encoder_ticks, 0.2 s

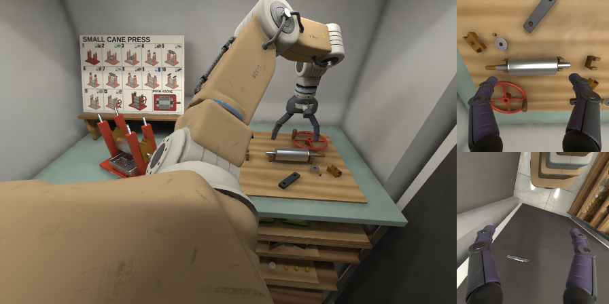R joints 161 17 -126 96 -77 61 65, 347 -216 298, 0 0 -100, 0 100 0, 126, tips 0 -74 146, 0 74 147. L joints -38 132 5 62 -64 47 78, 371 624 114, 0 0 -100, -97 25 0, 126, tips 0 71 146, 0 -71 147. Torso joints 394. Base. Head 80 36. Camera 47 88 479, 14 79 -59, 99 -17 0
3878,2241,609,3143,1174,2746,2785,126,0,-74,146,0,74,147,1618,3553,2110,2758,1322,2577,2931,126,0,71,146,0,-71,147,394,0,0,2048,2960,2460

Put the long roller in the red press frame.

3878,2240,609,3142,1174,2747,2785,126,0,-74,146,0,74,147,1592,3532,2128,2766,1346,2552,2945,126,0,71,146,0,-71,146,394,0,0,2048,2960,2460
